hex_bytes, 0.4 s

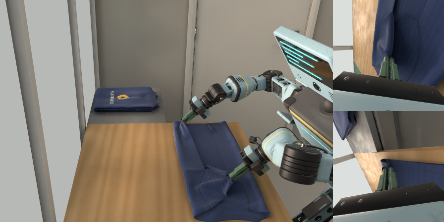R 118 833 1561, -72 69 -7, 69 72 6, 5. L 274 804 1071, -72 69 -6, 69 73 6, 3. Base. Camera 874, 1 45 89, 100 -3 0

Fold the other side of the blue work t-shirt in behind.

80686681985E8027FCF138029328798517FF804FFF800800800
